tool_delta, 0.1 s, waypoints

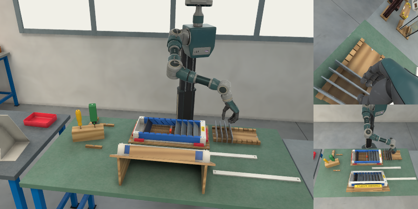R 443 803 1470, -27 96 4, 95 28 -12, 22, tips 12 22 124, 21 59 126, 4 60 126, -13 68 121, -28 70 109. Base. Camera 926, 0 43 90, 100 0 0

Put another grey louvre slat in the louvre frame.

R503528489508499500501t500499500i501500499r500500500l500500500 B500501500
